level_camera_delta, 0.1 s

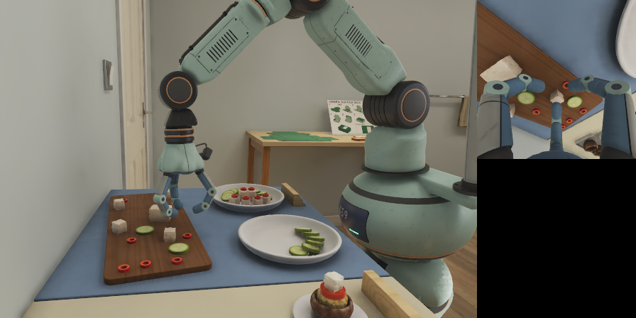R -109 254 659, 6 100 -5, 47 -7 -88, 40, tips 0 -28 132, 24 14 133, -24 14 132. Base. Camera 309, 1 20 98, 100 -3 0

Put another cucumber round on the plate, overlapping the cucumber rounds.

R454501495503505504501t500500500i500500500m500500500
